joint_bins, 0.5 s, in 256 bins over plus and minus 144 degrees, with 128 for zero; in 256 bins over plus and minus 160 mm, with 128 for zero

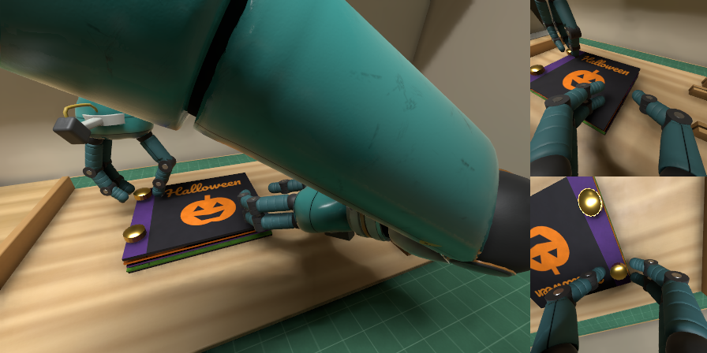R joints 104 12 -97 52 -74 72 164, 528 68 57, -1 0 -100, 28 96 0, 34, tips 0 -27 146, 12 23 146, -12 24 146. L joints 97 -16 -107 65 -139 108 46, 450 -114 55, 83 43 -36, 45 -89 -1, 38, tips 0 28 146, 12 -27 147, -12 -27 147. Torso joints 470. Base. Head -19 30. Camera 193 -29 245, 82 -28 -50, -32 -95 0

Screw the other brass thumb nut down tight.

127 130 131 130 125 129 77 63 128 129 128 128 128 128 128 128 128 128 128 128 128 128 128 128 78 128 128 128 128 128 128 128 128 128 128 128 128 128 128 128
